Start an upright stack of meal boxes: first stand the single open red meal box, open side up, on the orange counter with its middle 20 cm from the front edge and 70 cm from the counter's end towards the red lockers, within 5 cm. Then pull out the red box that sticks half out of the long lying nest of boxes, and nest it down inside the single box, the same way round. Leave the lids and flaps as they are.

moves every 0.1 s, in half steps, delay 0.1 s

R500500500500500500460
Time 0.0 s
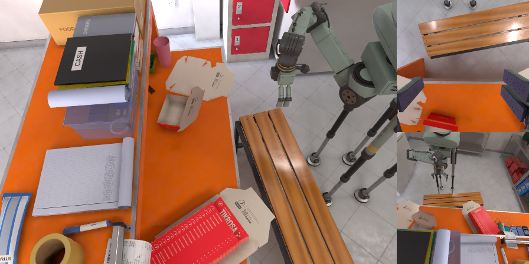C559 R563733432500600500504500400120e602705506

R483504510502496500460
R459510524502490502460
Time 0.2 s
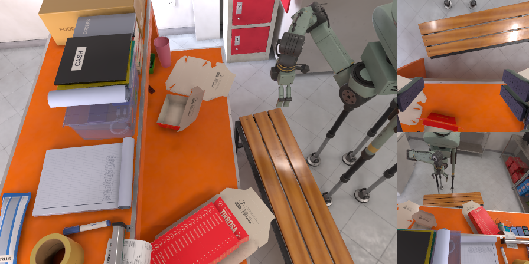C559 R562733433500600501505501400114e601706506

R438516535506478501460
R433516540512462502460
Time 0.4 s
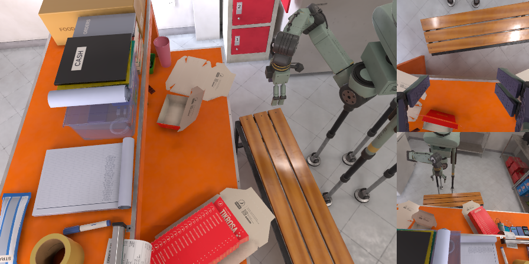C559 R557734436500600502510502400102e600707506

R431516540515452504460e472520490
R433516538517448506460e491500491
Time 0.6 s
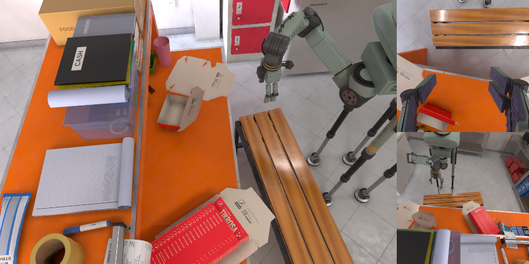C559 R549736440499600506526506404083e597710506

R435516540517446506466e499492494
R435514538517444506500e493502495
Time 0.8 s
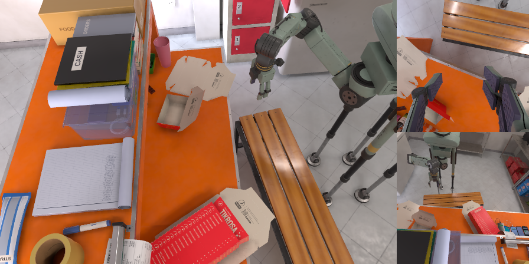C559 R540738446495599513549514414061e595710504

R437514537517446506500e488514498
R435516538517446506500e488518500
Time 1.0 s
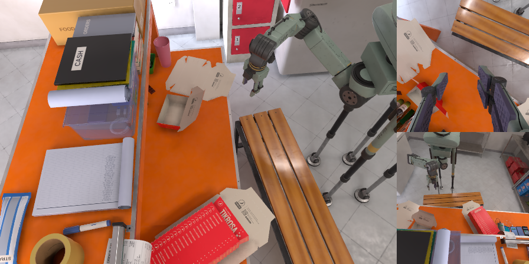C559 R533740450490598517565519427045e594712504

R437516537517446506500e490516501
R435514538517444506500e492516503
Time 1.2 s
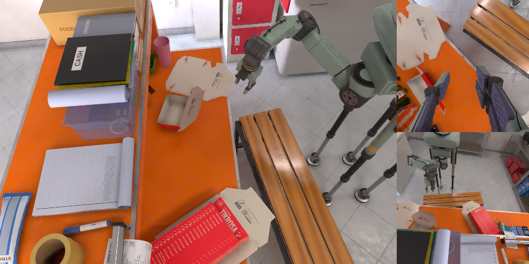C559 R528741453486597519575523438045e593713504

R434514536517446506500e495516505
R434514536517446506500e497516507
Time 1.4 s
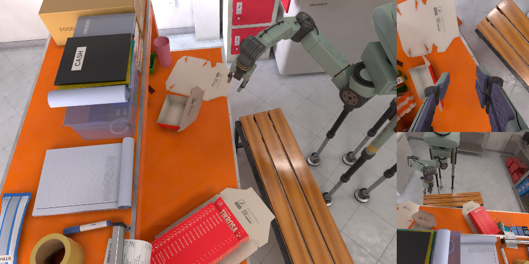C559 R519743458479595522588528461045e592716504

R434514536517444506500e499516508
R435516538517446506500e502518512
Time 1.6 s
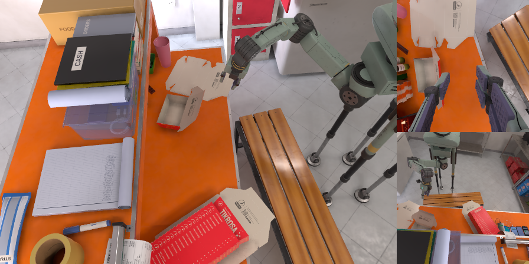C559 R512745462473594523593531482045e591718505

R436518535517446506500e502520512
R436518535517446506500e502522512
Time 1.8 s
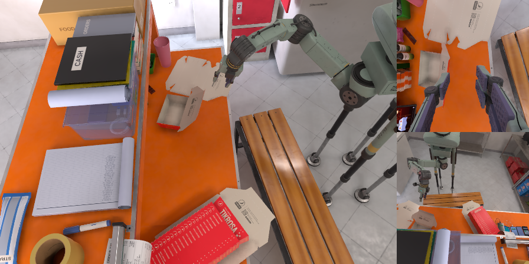C559 R507746465469592523595532497045e591719505

R436518535517444506500e502524512
R436520535515446506500e498532512
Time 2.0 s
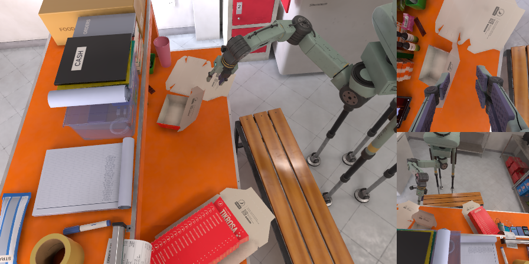C559 R500748469463590522592533519045e591721506

R436522533515446506500e493540511
R436526533517446506500
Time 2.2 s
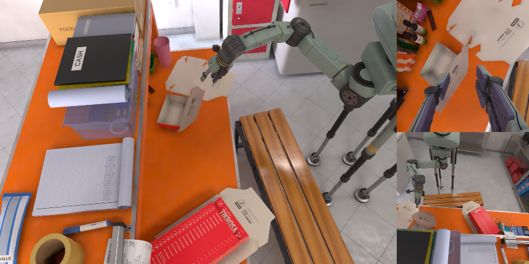C559 R491752473456588517584532544045e590727508

R440528531517446506500
R438528531517444506500
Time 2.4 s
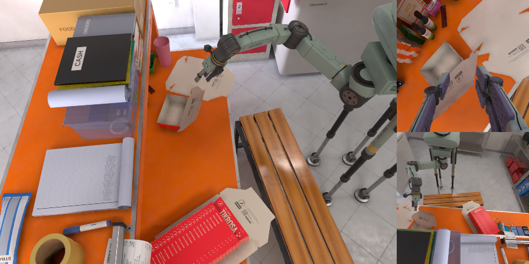C559 R486754476453587515576531558045e590728508

R439530529515446506500
R441534527515448506500
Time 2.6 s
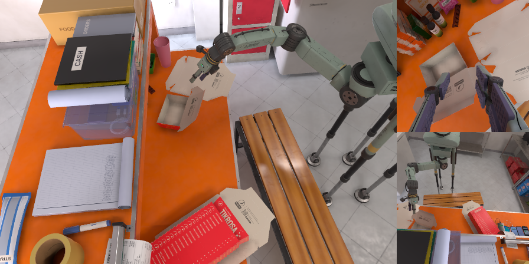C559 R479757479450586510561528574045e589732509

R441542527515450506500e489530495
R435552527515450506500
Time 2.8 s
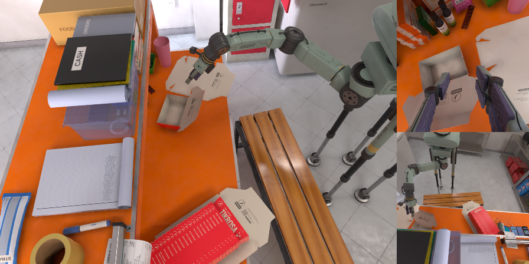C559 R471763483446584503541523588045e586737508

R439560527511464505500
R448562519505482503500
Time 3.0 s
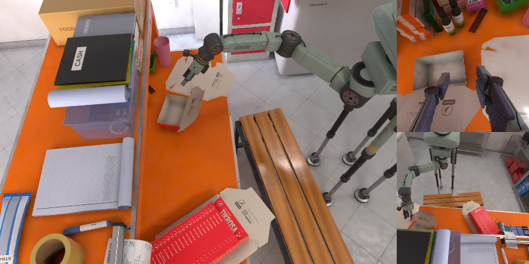C559 R466768485446584499529520593045e585739506

R461560512
R471556506
